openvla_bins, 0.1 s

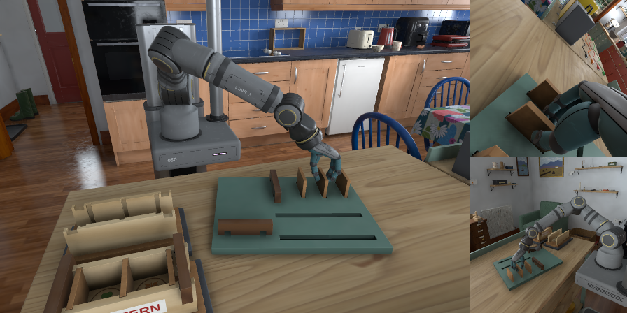R 231 55 753, 0 89 45, 100 0 0, 11, tips 13 26 104, 17 50 105, 4 50 105. Base. Camera 444, 0 -89 -45

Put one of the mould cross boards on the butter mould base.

128 128 128 128 128 128 12 128 129 128 128 128 128 128 128 128 128 128 128
